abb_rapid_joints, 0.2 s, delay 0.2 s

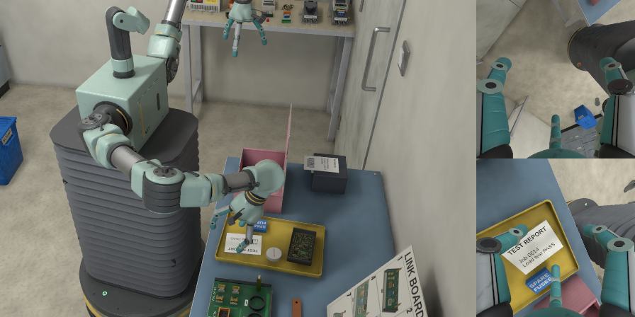R joints 102 40 -110 90 -108 119 55, 458 -265 53, -37 -8 -93, -63 75 19, 96, tips 0 -57 147, 48 28 147, -48 28 147. L joints 2 136 26 109 -77 116 -97, 307 332 352, 0 0 -100, 0 -100 0, 142, tips 0 82 147, 71 -41 147, -71 -41 147. Torso joints 246. Base. Camera 708 -1159 1055, -20 76 -62, 96 28 3
T_ROB_R: MoveAbsJ [102.3,39.6,-109.7,89.6,-107.9,119.0,54.8], vmax, fine, tool0;
T_ROB_R: g_MoveTo 96.0;
T_ROB_R: Set_thumb [0.0,-56.9,147.0];
T_ROB_R: Set_index [48.1,28.0,147.0];
T_ROB_R: Set_middle [-48.1,27.8,147.0];
T_ROB_L: MoveAbsJ [1.6,135.9,26.2,108.9,-76.7,116.1,-96.9], vmax, fine, tool0;
T_ROB_L: g_MoveTo 142.1;
T_ROB_L: Set_thumb [0.0,82.0,146.6];
T_ROB_L: Set_index [71.1,-41.1,146.5];
T_ROB_L: Set_middle [-71.1,-41.0,146.5];
Set_torso [245.8];
Set_base [0.0,0.0,0.0];

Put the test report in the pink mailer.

T_ROB_R: MoveAbsJ [99.2,39.8,-109.2,89.8,-108.8,115.9,56.8], vmax, fine, tool0;
T_ROB_R: g_MoveTo 96.9;
T_ROB_R: Set_thumb [0.0,-57.4,146.9];
T_ROB_R: Set_index [48.8,28.5,146.8];
T_ROB_R: Set_middle [-48.0,27.7,147.0];
Set_base [0.0,-0.1,0.0];
